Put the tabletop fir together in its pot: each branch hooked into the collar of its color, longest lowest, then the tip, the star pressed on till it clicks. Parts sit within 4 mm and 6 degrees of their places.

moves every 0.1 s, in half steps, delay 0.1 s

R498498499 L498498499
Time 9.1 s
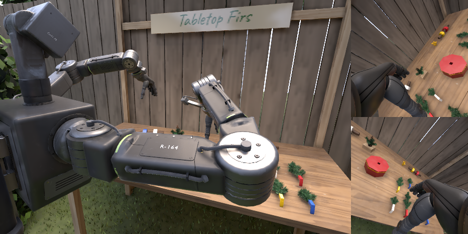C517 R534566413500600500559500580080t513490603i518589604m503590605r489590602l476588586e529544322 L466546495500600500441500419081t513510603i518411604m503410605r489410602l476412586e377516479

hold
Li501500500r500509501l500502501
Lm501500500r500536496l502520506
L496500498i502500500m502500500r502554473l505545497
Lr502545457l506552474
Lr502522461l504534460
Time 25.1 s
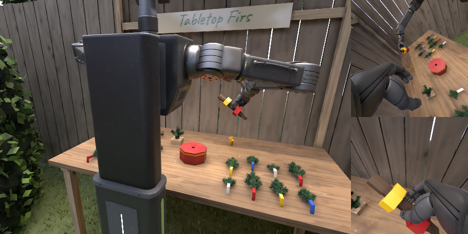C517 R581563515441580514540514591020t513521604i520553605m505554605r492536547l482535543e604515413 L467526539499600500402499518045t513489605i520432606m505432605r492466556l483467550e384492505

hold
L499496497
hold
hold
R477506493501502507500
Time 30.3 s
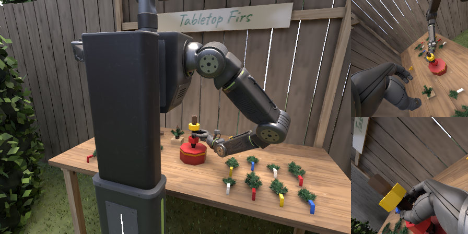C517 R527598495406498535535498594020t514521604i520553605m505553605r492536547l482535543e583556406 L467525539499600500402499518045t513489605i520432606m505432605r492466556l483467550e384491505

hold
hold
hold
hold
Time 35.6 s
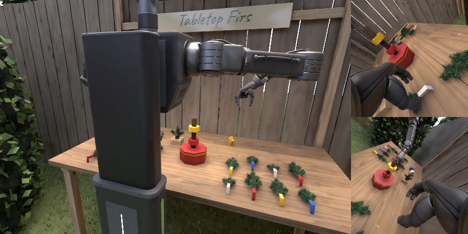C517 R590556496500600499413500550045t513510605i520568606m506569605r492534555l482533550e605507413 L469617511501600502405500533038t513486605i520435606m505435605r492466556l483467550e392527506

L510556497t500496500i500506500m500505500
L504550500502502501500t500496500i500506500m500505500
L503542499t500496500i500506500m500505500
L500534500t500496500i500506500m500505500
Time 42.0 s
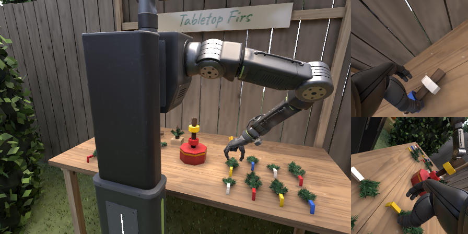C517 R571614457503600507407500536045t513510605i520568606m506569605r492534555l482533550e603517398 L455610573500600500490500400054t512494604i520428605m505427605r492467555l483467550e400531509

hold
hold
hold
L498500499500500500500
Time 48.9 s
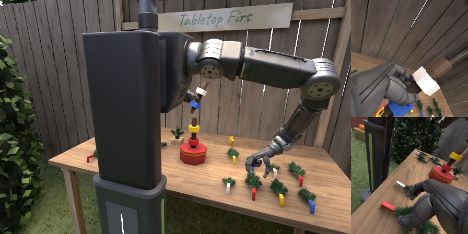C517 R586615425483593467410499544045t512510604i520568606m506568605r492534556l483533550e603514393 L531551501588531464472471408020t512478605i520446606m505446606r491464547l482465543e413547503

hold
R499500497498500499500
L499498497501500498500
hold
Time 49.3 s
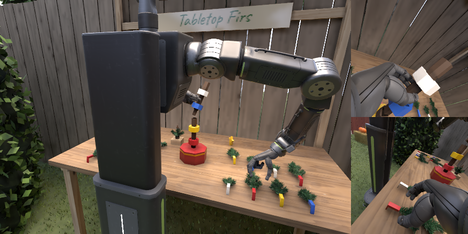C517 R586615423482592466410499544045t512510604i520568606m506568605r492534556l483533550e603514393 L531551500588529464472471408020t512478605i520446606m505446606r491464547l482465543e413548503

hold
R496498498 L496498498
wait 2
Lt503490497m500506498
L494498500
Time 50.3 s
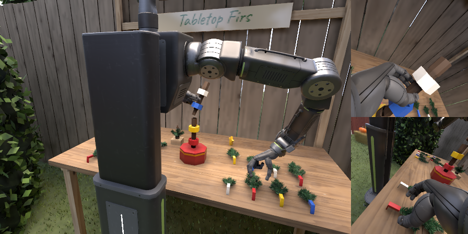C517 R586615423483592465410500544045t512510604i520568606m506568605r492534556l483533550e603514392 L531551500589529464472471408020t513478605i520446606m505446606r491464547l482465543e413548502

R491512496500494500500t500503500i500497500m500497500 L496506498503500497500
R481528494499488497500t500505500i500495500m500495500 L496512498506498496500
R473544491499482497500t500505500i500495500 L496518498
R470550488499482497500t500505500i500494500m500495500 L496518498
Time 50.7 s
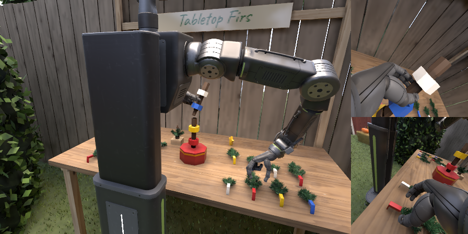C517 R584619422485592464408500540038t512514604i520564606m506564605r492534556l483533550e603517394 L531553500589529465472474408020t513478605i520446606m505446606r491464547l482465543e412550501

R476550486501486498500t500504500i500494500m500495500 L498514499
R483546484501490498500t500504500i500494500m500495500 L502510501501500498500
R489538485t500504500i500494500m500495500 L504506502502500494500
R493530486t500504500i500493500m500495500 L506502502505500487500
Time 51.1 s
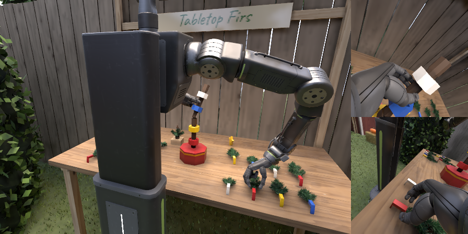C517 R582627420488592463406501534027t513518605i520557606m506559605r492534556l483533550e602522398 L531555500589528465472475407020t513478605i520446606m505446606r491464547l482465543e412552500

R495518491t500504500i500493500m500495500 L496500498510500476500
R495510496t500505500i500493500m500495500 L486498492514500465500
Rt500505500i500493500m500495500 L473498487519500458500t500490497m500504498
Rt500505500i500493500m500495500 L466500484521500454500
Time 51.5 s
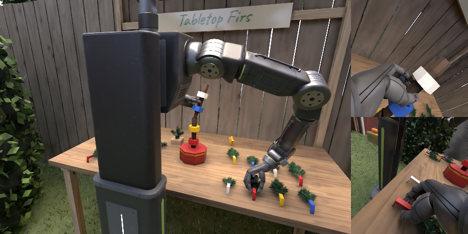C517 R581629419488592463406501533013t513524605i521548606m506552605r492534556l483533550e602524398 L530554499593514467468488406020t513479604i520446606m505446605r491464547l482465543e409557492

Rt500505500i499493499m500494500 L462504482521500454500
Rt500501500i499497499m500494500 L464510483519498458500
Rm500494500 L469514485515498469500
Rt500500499m500494499 L479518489
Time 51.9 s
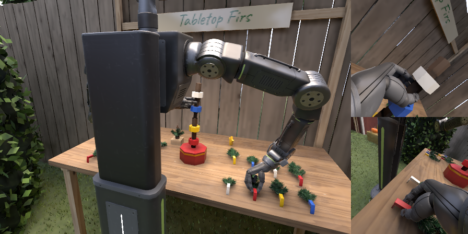C517 R581629419488592463406501533010t512524605i520546606m506546606r492534556l483533550e602524398 L526555497595499467467502405020t513479604i520446606m505447605r491464547l482465543e405567475

Rt501509498i499495499m499499499r500500499
Rt501514496i499494498m499498497r500500497l500500498
Rt501515497m499498498 L496502498
Rt501512497i499494498m500496498
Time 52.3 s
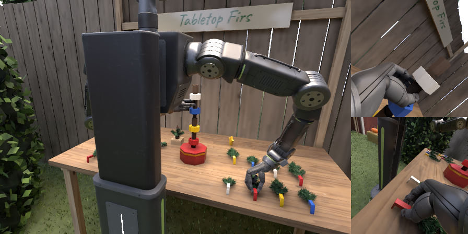C517 R581629419488592463406501533008t512526605i520545606m505547605r492534553l482533548e602524398 L524557497595496468468505405020t513479604i520446606m505446605r491464547l482465543e404569471

Rr499500498l500500498
Rr499500498
Ri498493497m499495497r500500498l500500498
L496506498
Rr500500498l500501498 L496514498
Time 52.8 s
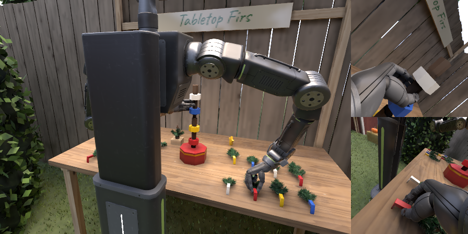C517 R581629419488592463406501533007t512526605i521545606m505547605r492534551l482533546e602524398 L524557497595496468468505405020t513479604i520446606m505446605r491464547l482465543e404569470

L496520498
L497522497
Rm500495498r500501498l500501498 L496520498t500490498
L496516498
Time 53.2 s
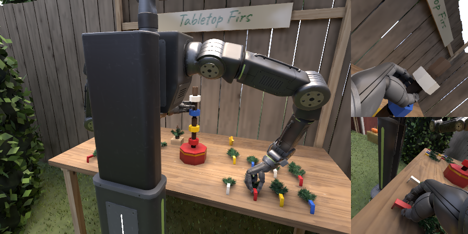C517 R581629419488592463406501533007t512526605i521545606m505547605r492534549l482534544e602524398 L524560496595496468468505405020t513479604i520446606m505446605r491464547l482465543e404570468

L496510498
hold
hold
Rt502511497r500501499
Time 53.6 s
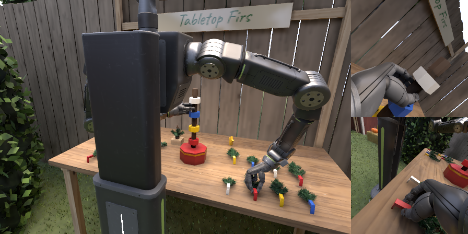C517 R581629419488592463406501533007t512526605i521545606m506547605r492534548l482535543e602524398 L524562496595496468468505405020t513479604i520446606m505446605r491464547l482465543e405571467

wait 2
R498494499t502515495i497491497m499493497r499501500 Lt499495499i500503499m500502499
R498486499t503517495 Lt499500500i499500500m500501500
R497464501500502500500i497490496m499493496 Lt500501500i500499500m500499500
R497444503500506500500 Lt500502500i500498500m500498500
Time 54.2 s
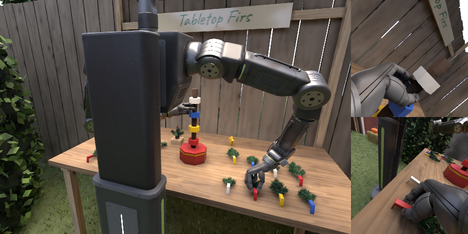C517 R581628419488592463406501533007t512526605i520545606m505547606r491536547l482535543e602522398 L524562496595496468468505405022t513480605i520445606m505446605r491464547l482465543e405571467

R493420512502512501500m500492496 Lt500502500i500497500m500497500
R489402521503520503500 L494500500t500502500i500497500m500497500
R483394532507528505500 L483500504t500507500i500491500m500491500r500502502l500500501
R480392539508534507500 L468500509t500509500i500489500m500489500r500502503l500502504
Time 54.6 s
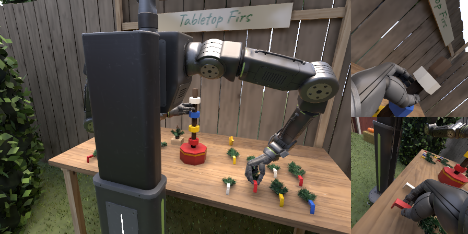C517 R580614422484593466409500542007t512526605i520544606m506546605r491536547l482535543e603513391 L524562497595496468468505405029t513483605i520441606m505441605r491464547l482465543e404570467

R477398545511540509500 L444504516502502501500t500507500r500502506
R477404547511542509500 L424508523506506502500m500495500l500501502
R476412548513542510500 L417518524510514506500l501500501
R478420549513542510500 L419526523518522509500r500500502l501500501
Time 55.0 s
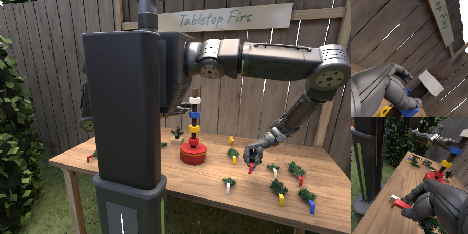C517 R577601429476593474418495557007t512526605i520544606m506546605r491536547l482535543e601503383 L516563499594497466466506406045t513490605i520432606m505432605r491466553l482467547e395566468

R477428551513542510500 L426534522525530512500r500500502e440442547
R477434551514542508500e485472463 L432540519529534514500l500500501
R475440550514542508500e484476465 L434542518530536517500l500500501
R475444550515542506500e483480463 L435544517532538517500r500500501l500500501
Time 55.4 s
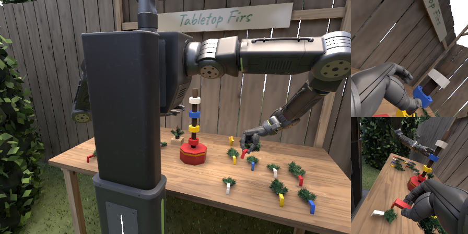C517 R573590437467594487433487573007t512525605i520544606m506546605r491536547l482535543e599498377 L504569502588509453452515413046t513490605i520432606m506432605r491466555l482467548e387558475

R474450552516542504500e485480468 L436544515532538517500l500500501
R474454554516542502500 L437544515532538517500l500500502
R473460556516542502500 L437546515532538517500
R473464556516542502500 L437546515532538517500
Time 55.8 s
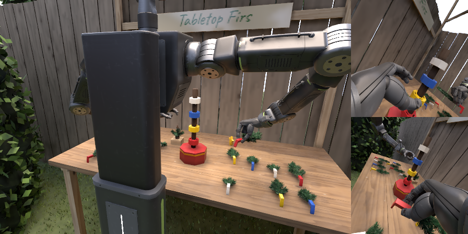C517 R569581447464593504454479586007t512525605i520544606m506546605r491536547l482535543e597496373 L493577504574527438432524430046t513490605i520432606m506432605r491466555l482467550e384551481

R470470557515542500500 L438546514532538517500
R470474557513544499500 L438546514532538517500
R467480560512544496500 L440546514532538517500
R469484561510544496500 L440546514532538517500
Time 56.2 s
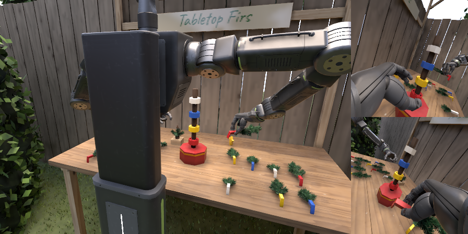C517 R565577456466593517472473592007t513525605i520544606m506546605r491536547l482535543e596496372 L485584506559543432420528447046t513490605i520432606m506432605r491466556l482467550e384547486

R466490562509544495500t502518494i498492497m499494497 L439544516532536517500
R465496564505542493500 L439546516532536517500
R463502565501542492500 L441546517532538517500
R464508567497542492500 L441546517532538517500
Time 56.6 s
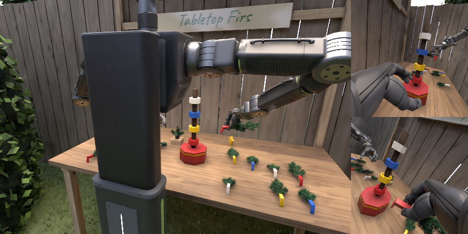C517 R560576466474592528494470595007t512526605i520545606m506546605r491536547l482535543e599504376 L475592509541559430409527469046t513490605i520432606m506432605r491466556l482467550e385544490

R464514567492542493500 L440546519532538517500
R462522567486540492500e534538644 L440546519534538518500
R462530562481538494500e526538653 L438548520534538518500
R461538558474534496500 L438548520534538518500
